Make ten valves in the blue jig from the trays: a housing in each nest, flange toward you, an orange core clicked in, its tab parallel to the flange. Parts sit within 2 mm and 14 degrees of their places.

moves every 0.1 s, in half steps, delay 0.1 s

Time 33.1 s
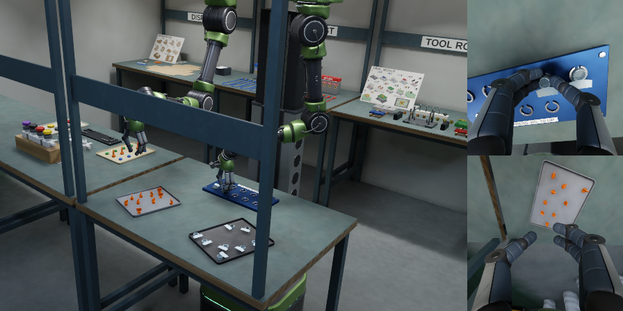C522 R405667680500600500586500449026t500478645i512521647m488521647e465631742 L497716700496599488446508584012t500516645i512488646m488485647e590636710

hold
L503500502
Lt500499500m500503499
Lt500499500m500500501
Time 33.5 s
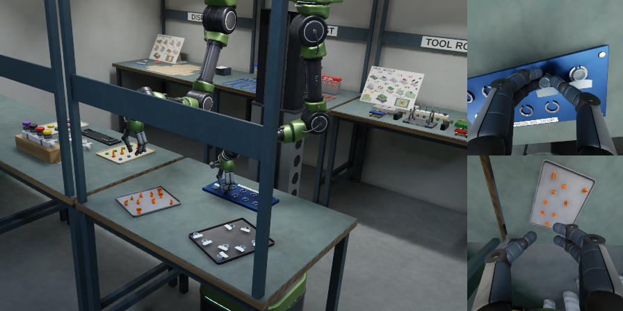C522 R405667680500600500586500449026t500478645i512521647m488521647e465631742 L497715700496599489446507584013t500516645i512488646m488485647e590636710

Lt500502500i500498500m500498500
Lt500503500i500497500m500497500
Lt500504500i500495500m500496499
Lt500505500i500494500m500495499
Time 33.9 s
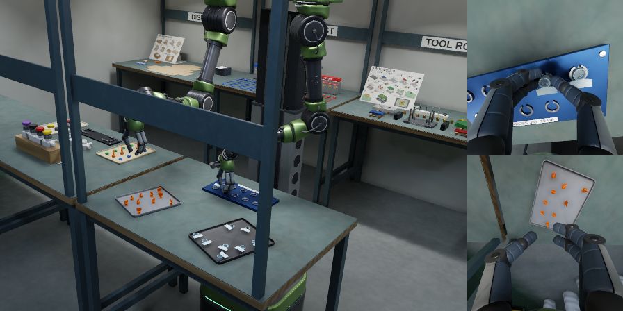C522 R405667680500600500586500449026t500478645i512521647m488521647e465631742 L497716700496599489446507584016t500517645i512486646m488483647e591636710

Lt500504500i500495501m500497500
Li500496501
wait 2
Li500499500
hold
L502486501
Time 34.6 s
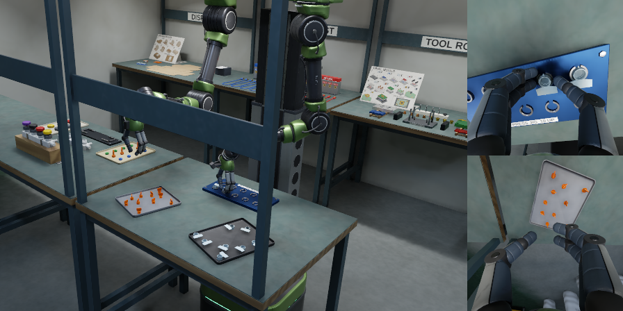C522 R405667680500600500586500449026t500478645i512521647m488521647e465631742 L497716700496599489446507584026t500522645i512480646m488479647e591636710

L502462501
L505444494498510503500
L511440478497530508500
L520448452495560511500
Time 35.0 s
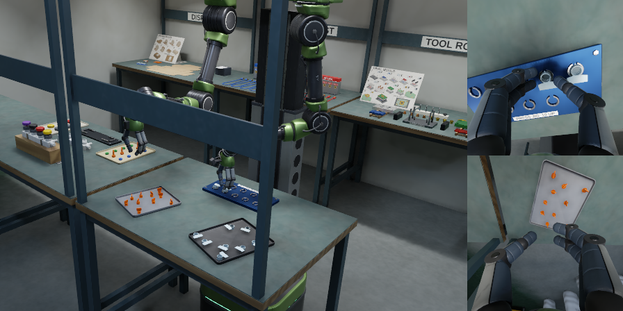C522 R405667680500600500586500449026t500478645i512521647m488521647e465631742 L497710700494599488448507585026t500522645i512479646m488479647e592636710

L532460425492590511500
L538472404486610512500
L542482395478622514500
L544488391467624511500
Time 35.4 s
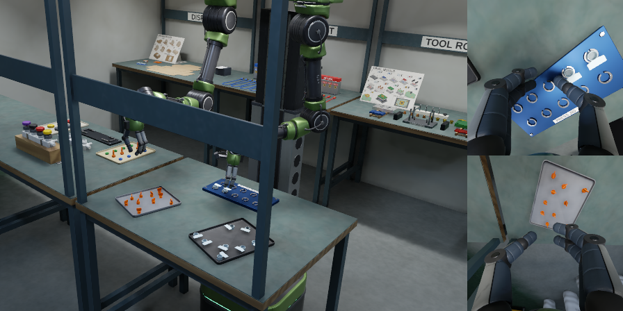C522 R405667680500600500586500449026t500478645i512521647m488521647e465631742 L502703687481598489495511599026t500522645i512479646m488479647e591636714

L546490392457624508500
L548492394450622501500
L546492392447620491500
L544496391452620478500
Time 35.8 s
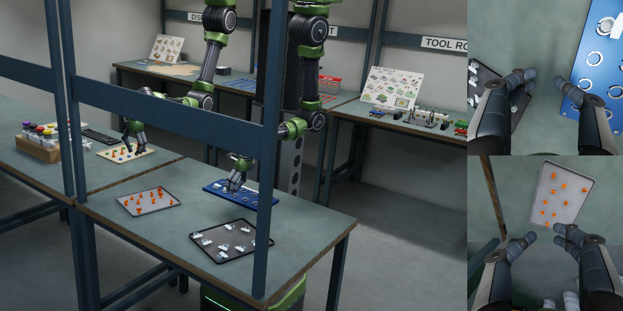C522 R405667680500600500586500449026t500478645i512521647m488521647e465631742 L508702669466593485558534574026t500522645i512479646m488479647e586636716

L541500389463620463500
L539506388475622452500
L539508385485622449500
L539516385494624451500
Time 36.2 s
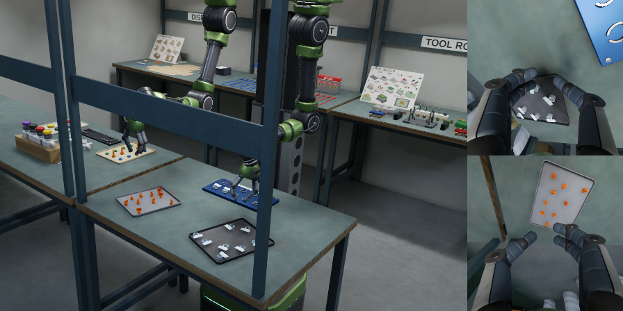C522 R405667680500600500586500449026t500478645i512521647m488521647e465631742 L515702650473596488595528511026t500522645i512479646m488479647e580637712

L541528386499624457500
L538546397505616466500
L531566416508598476500
L521564444506570485500
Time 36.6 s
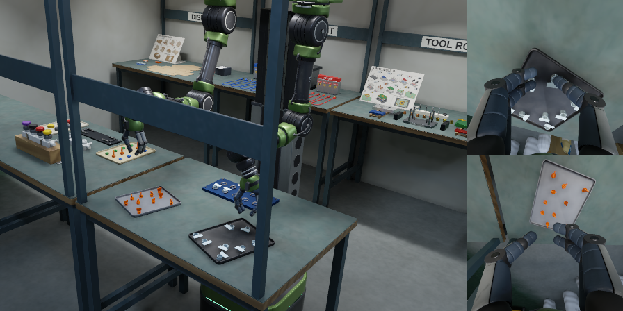C522 R405667680500600500586500449026t500478645i512521647m488521647e465631742 L521706634490599500588509453026t500522645i512479646m488479647e571638704

L512544469501540491500
hold
hold
hold
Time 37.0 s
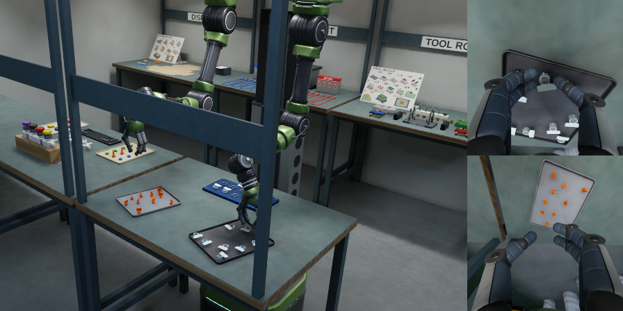C522 R405667680500600500586500449026t500478645i512521647m488521647e465631742 L524715627498600505570505429026t500522645i512479646m488479647e568637700

hold
L499510502
L496518502
L496522502
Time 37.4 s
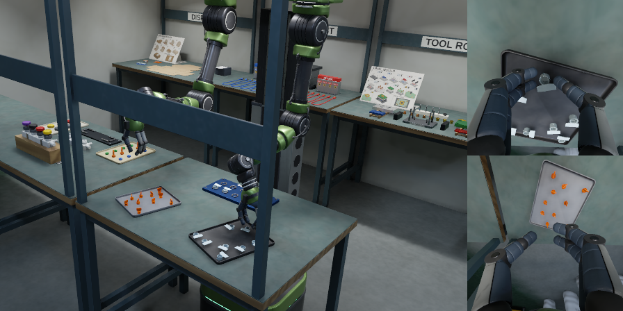C522 R405667680500600500586500449026t500478645i512521647m488521647e465631742 L524715627498600505570505429026t500522645i512479646m488479647e568637700

L498520503
hold
L502506501
L502502501
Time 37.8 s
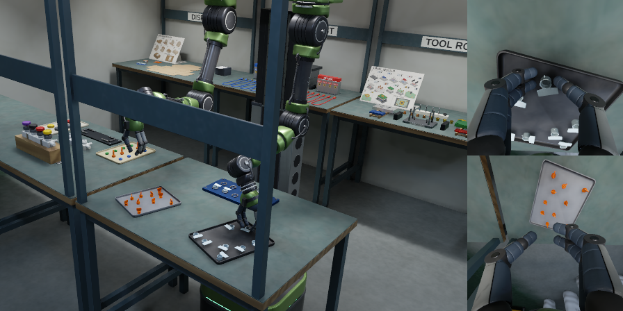C522 R405667680500600500586500449026t500478645i512521647m488521647e465631742 L523719627498600505570505429026t500522645i512479646m488479647e567637699

hold
hold
Lt500496500i500504500m500506499
Li500505500
Lt500496500m500506499
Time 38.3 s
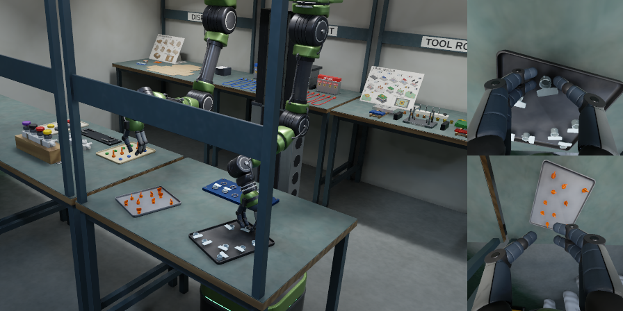C522 R405667680500600500586500449026t500478645i512521647m488521647e465631742 L523719627498600505570505429025t500522645i512480646m488479647e567637699

Lt500495500i500505500m500505500
Lt500495500i500505500m500504500
Lt500495500
Lt500498500i500501500m500501500
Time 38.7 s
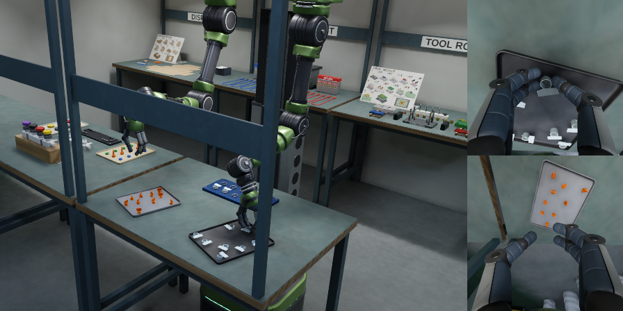C522 R405667680500600500586500449026t500478645i512521647m488521647e465631742 L523719627498600504570505429016t500518646i512486647m488485647e567637699

Lt500495498i500501499m500503499
L500500503i500501499
L500486503t500494498i500503499m500505498
L501470506502498501500t500496499i500502500
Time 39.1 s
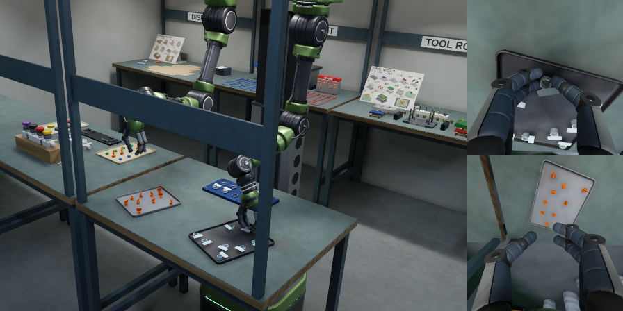C522 R405667680500600500586500449026t500478645i512521647m488521647e465631742 L523719627498600505570505429013t500517645i512488646m488486647e567637699

L496450519496484505500t500497499i500501500
L491440540493462510500
L480442575491434519500
L472454603494412523500
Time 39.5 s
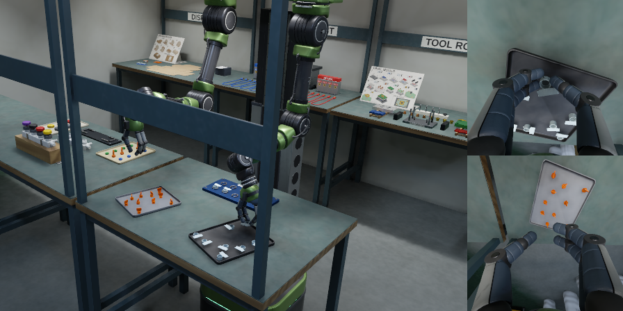C522 R405667680500600500586500449026t500478645i512521647m488521647e465631742 L522712629495600503575505434012t500516645i512489646m488486647e569638702

L466472621497398528500
L464484627499392532500
L466492629503390534500
L465494630507390535500m500506498
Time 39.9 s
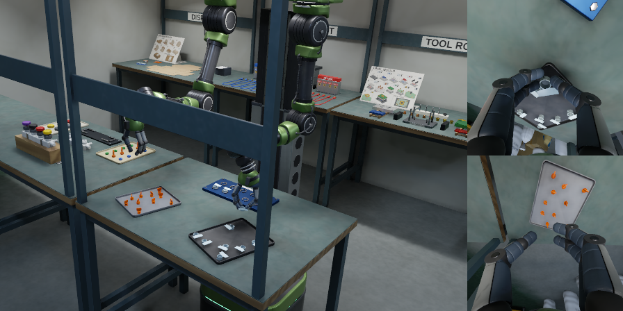C522 R405667680500600500586500449026t500478645i512521647m488521647e465631742 L516706647481598493597517482012t500516645i512489646m488486647e577638709

L465498630513388527500i500501500
L462500631519388519500
L460504629523388509500
L459504628522388504500
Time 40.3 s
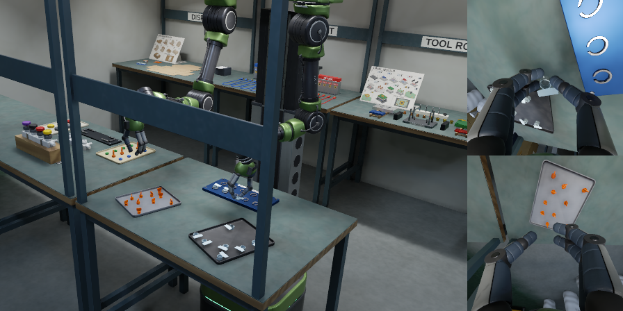C522 R405667680500600500586500449026t500478645i512521647m488521647e465631742 L511705666473595482588532535012t500516645i512490646m488486647e585637713

L458506630518388496500
L456504632513388492500
L458506633508388489500
L458506633504386488500
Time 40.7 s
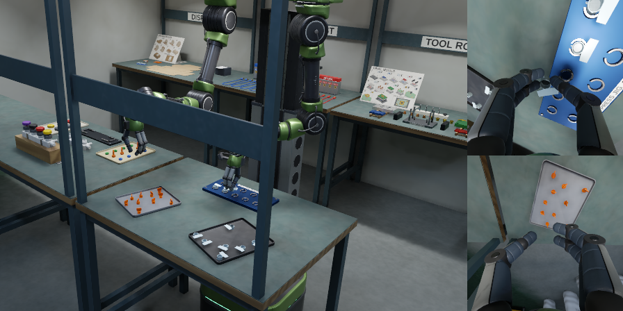C522 R405667680500600500586500449026t500478645i512521647m488521647e465631742 L503706689488596476541527587011t500516645i512490646m488486647e586637709

L457510634501386488500
L458514630497388493500
L465522610498404496500
L473528584498424499500
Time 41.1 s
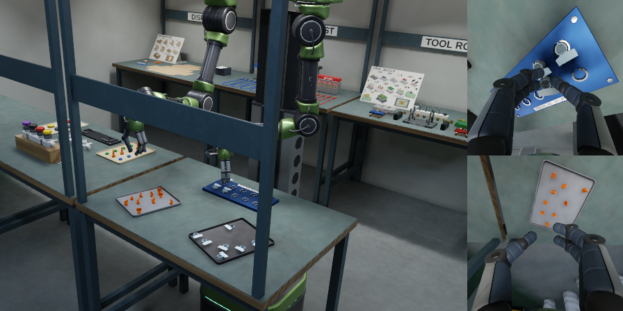C522 R405667680500600500586500449026t500478645i512521647m488521647e465631742 L497708710511596475482527595011t500516645i512490646m488486647e580638706

L485522551502454501500
L491512526
Li500499500
hold
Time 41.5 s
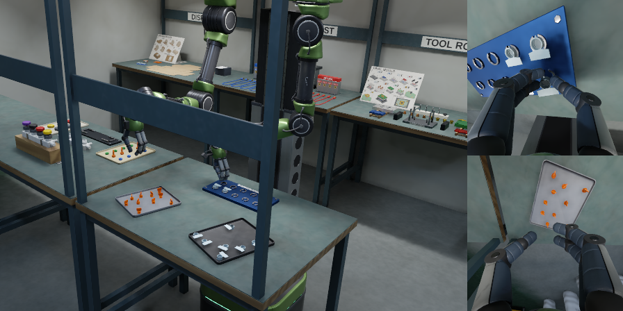C522 R405667680500600500586500449026t500478645i512521647m488521647e465631742 L494711721519596479453528584011t500516645i512490646m488486647e576638706

hold
Lt500498500
hold
L503502500
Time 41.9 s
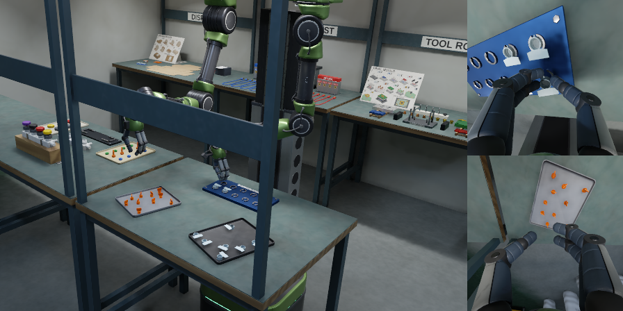C522 R405667680500600500586500449026t500478645i512521647m488521647e465631742 L494711721519596480452527583012t500517645i512489646m488486647e576638706

L506512499498500499500
L508524499497500498500
L504524501
L502518501499500502500
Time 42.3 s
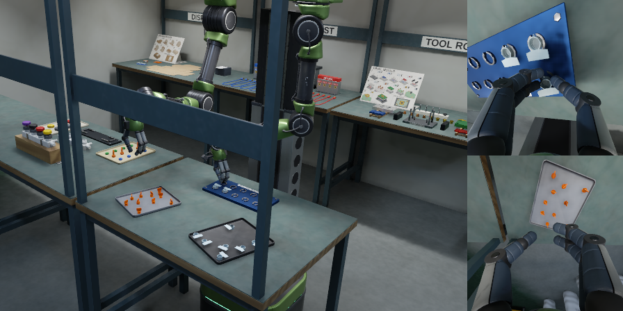C522 R405667680500600500586500449026t500478645i512521647m488521647e465631742 L494714721520596479452528583012t500517646i512489646m488486647e575638706

L502510501507500510500
L506506499516500519500
L511504495523500526500
L512504494525498530500
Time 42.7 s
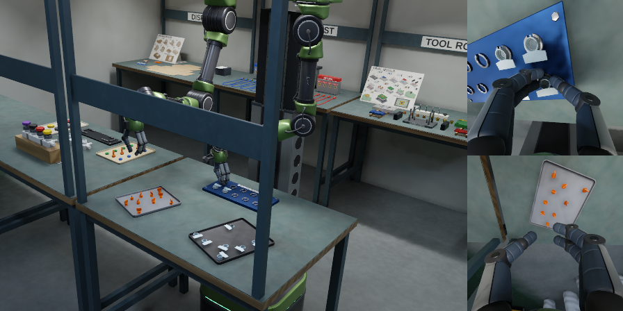C522 R405667680500600500586500449026t500478645i512521647m488521647e465631742 L494716721514598483450521584011t500516645i512489646m488485647e578638705

L509502494520498524500
Lt500498499m500506498
Lt500496499
Li500501500m500505499
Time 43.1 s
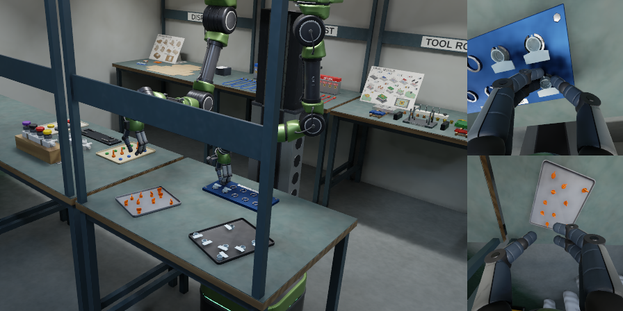C522 R405667680500600500586500449026t500478645i512521647m488521647e465631742 L495715720502600493448507585012t500517646i512489646m488486646e586637705

hold
hold
L502500501
hold
hold
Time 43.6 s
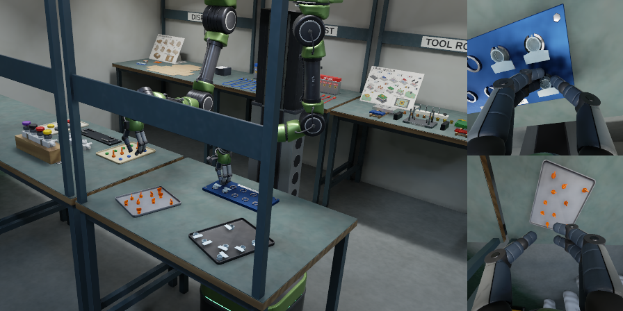C522 R405667680500600500586500449026t500478645i512521647m488521647e465631742 L495715720502600494448506585011t500516646i512490646m488486646e586637705

hold
L502500501
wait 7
Lt500497499m500504499
Lt500499500m500501500
Lt500501500i500499500m500499500
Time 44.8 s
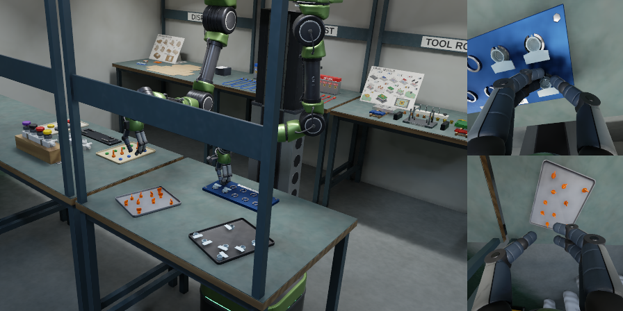C522 R405667680500600500586500449026t500478645i512521647m488521647e465631742 L495715720502600494448506585011t500516646i512490646m488486646e587637705

Lt500502500i500498500m500498500
L502500501t500503500i500496500m500496500
Lt500504500i500495500m500496500
Lt500505500i500491501m500495500
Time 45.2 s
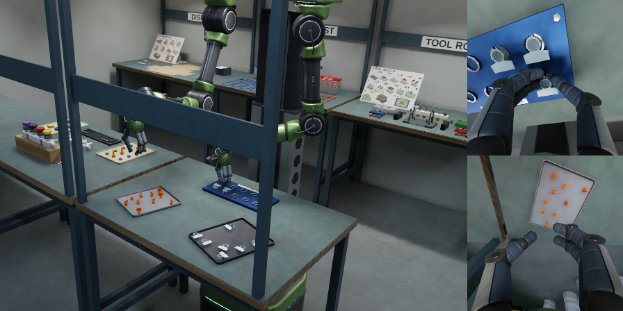C522 R405667680500600500586500449026t500478645i512521647m488521647e465631742 L495715720502600494448506585015t500518646i512489646m488484646e587637705

Lt500503500
Lt500501499
Li500497500
hold
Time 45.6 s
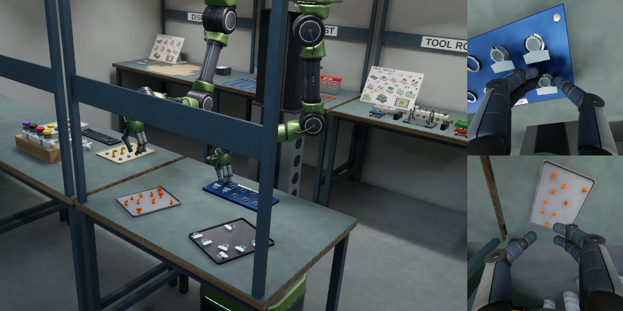C522 R405667680500600500586500449026t500478645i512521647m488521647e465631742 L495715720502600494448506585025t500522646i512481646m488479646e587637705

hold
L502496501
L502480501
L503460500500502500500
L509446481501510506500
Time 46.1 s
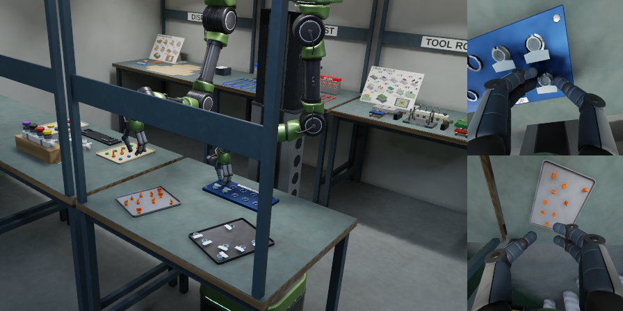C522 R405667680500600500586500449026t500478645i512521647m488521647e465631742 L495714720502600494448506585026t500522645i512479646m488479646e587637705

L516442457500522510500
L530450418499538514500
L539462382495552516500
L546476358488562516500
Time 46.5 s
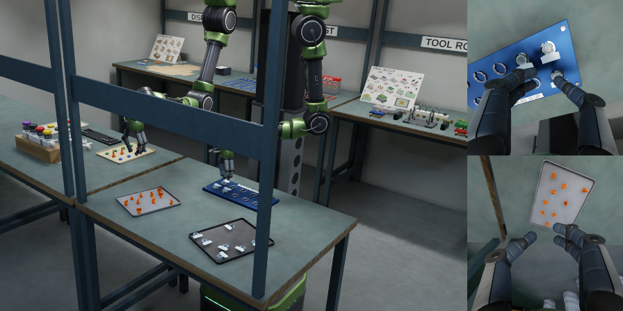C522 R405667680500600500586500449026t500478645i512521647m488521647e465631742 L497706714496600494457504590026t500522645i512479646m488479646e591636707

L548486349484566515500
L549492348479566512500
L549496348476566510500
L550496346472566504500
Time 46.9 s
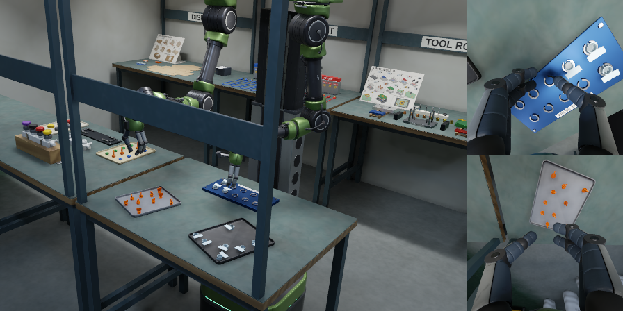C522 R405667680500600500586500449026t500478645i512521647m488521647e465631742 L504702686483598490496509599026t500522645i512479646m488479646e591636715

L550496346467566501500
L550494346461564499500
L550494346455562497500
L550496346458562489500
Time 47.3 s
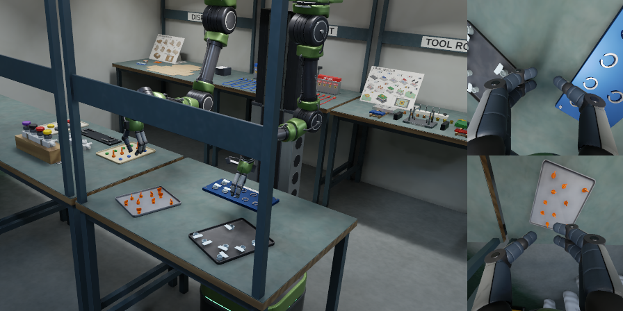C522 R405667680500600500586500449026t500478645i512521647m488521647e465631742 L512702660474595480531527591026t500522645i512479646m488479646e584637715

L548498345464562481500
L548500342474562471500
L546506341484562464500
L545518340501564461500
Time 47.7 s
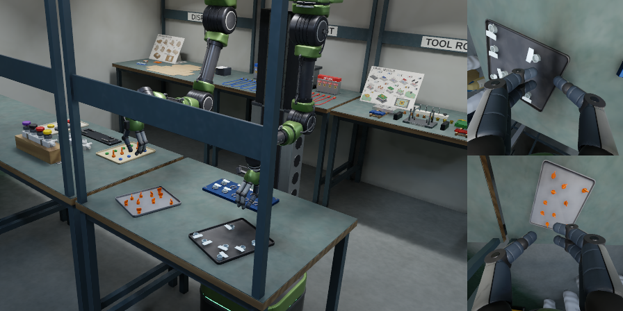C522 R405667680500600500586500449026t500478645i512521647m488521647e465631742 L519701638473592472559538571026t500522645i512479646m488479646e576638709

L544534341516564457500
L535552367527556463500
L527564398532544469500
L517560436529530477500
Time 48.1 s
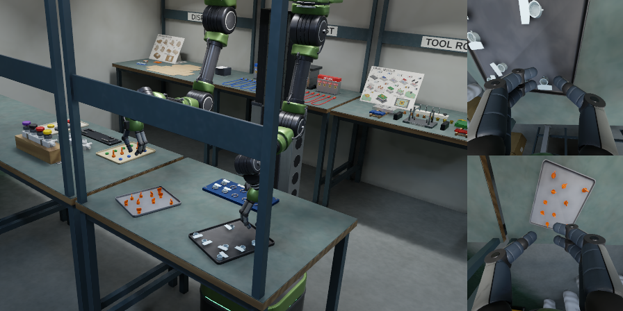C522 R405667680500600500586500449026t500478645i512521647m488521647e465631742 L526708610487598488589517543026t500522645i512479646m488479646e562635686

L512536467
L505514489507508493500
hold
hold
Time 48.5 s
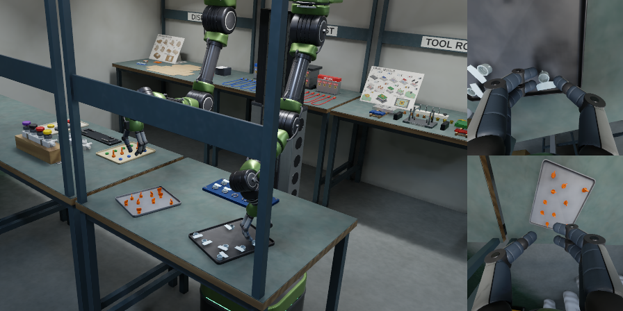C522 R405667680500600500586500449026t500478645i512521647m488521647e466631742 L528715604495600500594505535026t500522645i512479646m488479646e554628670

hold
L497500500500496500500
L494502501500492500500
L494508501
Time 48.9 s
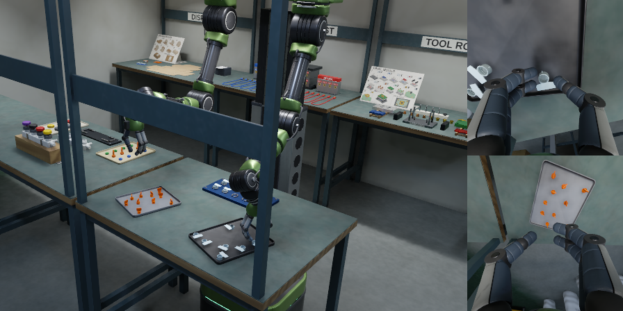C522 R405667680500600500586500449026t500478645i512521647m488521647e466631742 L528715604495600500593505535026t500522645i512479646m488479646e553628669

L496514502
L499518502
L500518503
L500512503
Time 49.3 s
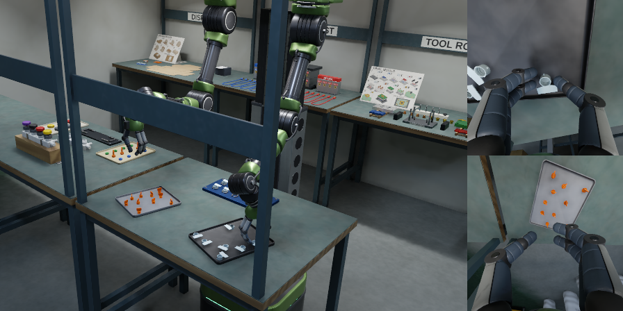C522 R405667680500600500586500449026t500478645i512521647m488521647e466631742 L527717604495600500592505538026t500522645i512479646m488479646e552627668

hold
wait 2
L502500501t500497500i500504500m500504500
Lt500496500m500505500
Li500504500
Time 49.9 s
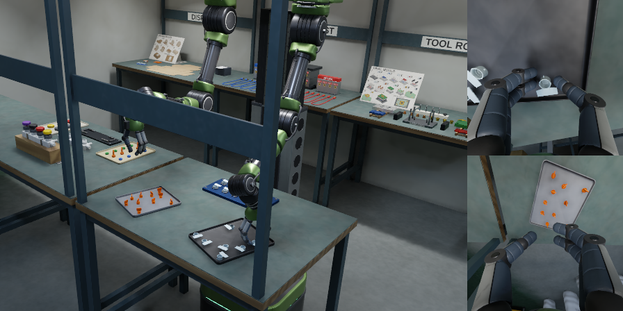C522 R405667680500600500586500449026t500478645i512521647m488521647e466631742 L527719604495600500592505538025t500522645i512480646m488479646e552627667

Lt500496500i500504500m500505500
Lt500495500i500504500m500505500
Li500504500
Lt500495500
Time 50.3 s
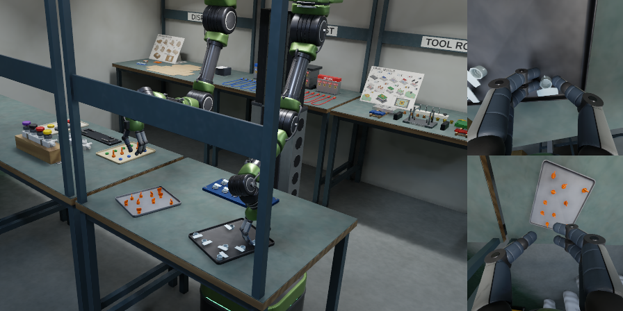C522 R405667680500600500586500449026t500478645i512521647m488521647e466631742 L528719604495600500592504538017t500519645i512485646m488485647e552627667

Lt500498499i500501500
Lt500495498i500501499m500504498
Li500501499
L499498502i500502499m500505498
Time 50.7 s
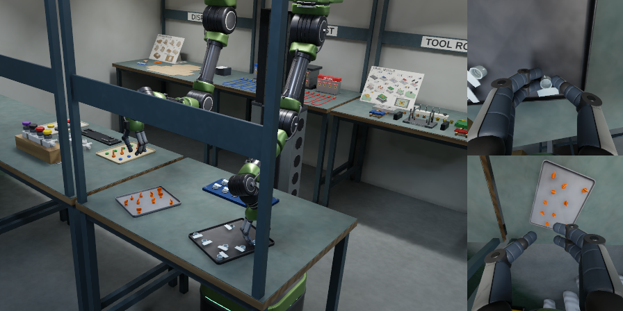C522 R405667680500600500586500449026t500478645i512521647m488521647e465631742 L527719604495600500592504538014t500518645i512487646m488486647e552626667

L500484503
L501470506499498502500i500501500m500504499
L497450525490486507500t500497499
L492438551477470515500
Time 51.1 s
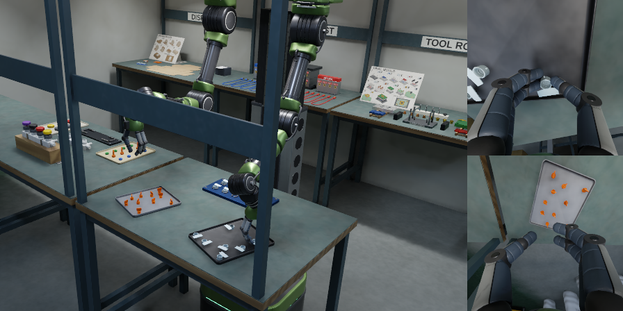C522 R405667680500600500586500449026t500478645i512521647m488521647e466631742 L527717604495600500592505538012t500517645i512489645m488486647e553627668

L482438593466450527500
L476448628463434535500t500498500
L471466652477422532500
L466482659494416525500
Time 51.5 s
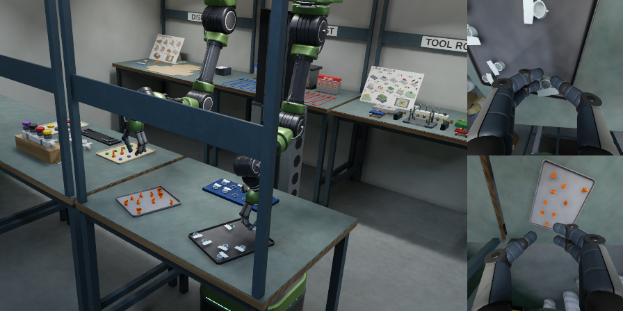C522 R405667680500600500586500449026t500478645i512521647m488521647e466631742 L525709613487598485583519553012t500517645i512489645m488486647e563636690

L463494656509416519500t500497499m500505498
L462502655515416513500t500496498
L462504655516414509500
L463506656515414503500t500496499
